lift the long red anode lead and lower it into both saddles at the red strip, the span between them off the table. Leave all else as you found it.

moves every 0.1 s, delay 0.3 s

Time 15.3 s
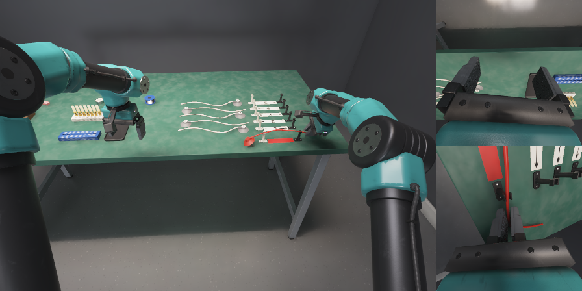C541 R595657443481590539495459591015 L424630407500600500401500515094

R499485494500500500511
R491476489
R482470484500500500519
R474471483
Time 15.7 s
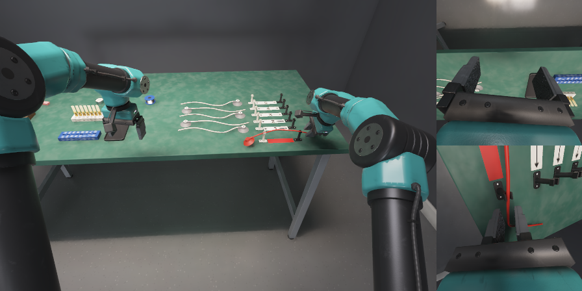C541 R595656442481590539495459591021 L424631407500600500401500515094

R469475485499500500511
R464478486
R463481487
R461483488
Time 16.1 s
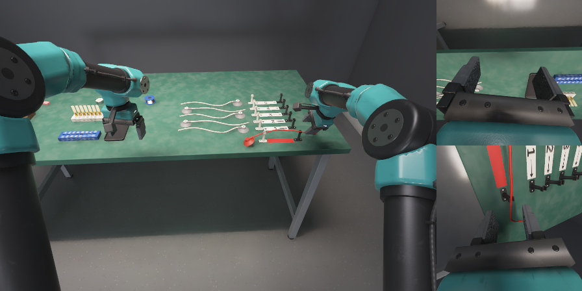C541 R586643436481590539495459591050 L424630407500600500401500515094

R462485489
R469489491
R479493494
R488496497
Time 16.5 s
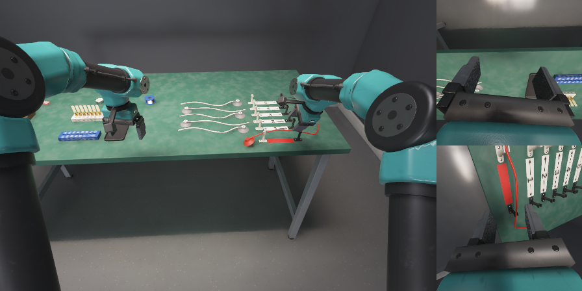C541 R572636431481590539495460591052 L424630407500600500401500515094

hold
hold
hold
hold
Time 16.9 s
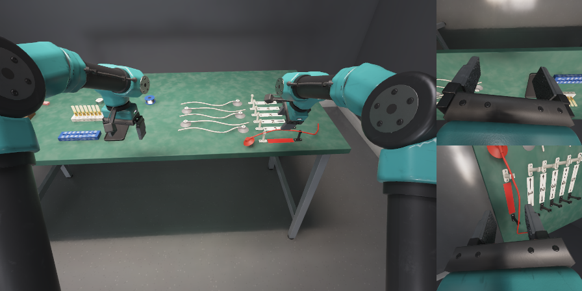C541 R562632428481590539495460591052 L424630407500600500401500515094

hold
hold
hold
hold
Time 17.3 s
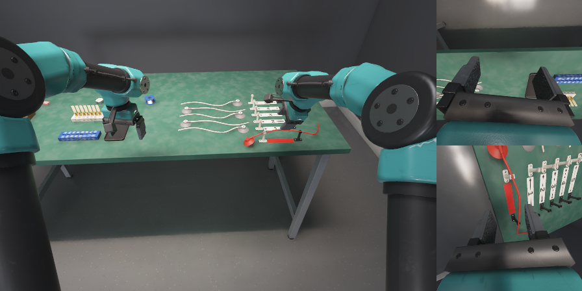C541 R562632428481590539495460591052 L424630407500600500401500515094

hold
hold
hold
hold
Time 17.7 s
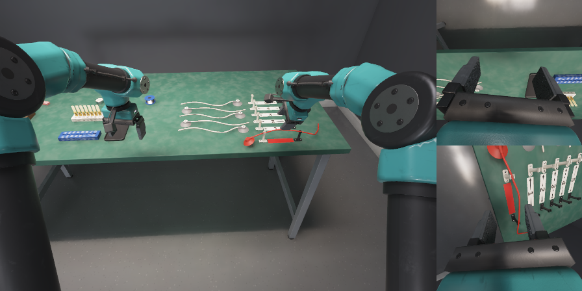C541 R562632428481590539495460591052 L424630407500600500401500515094

done
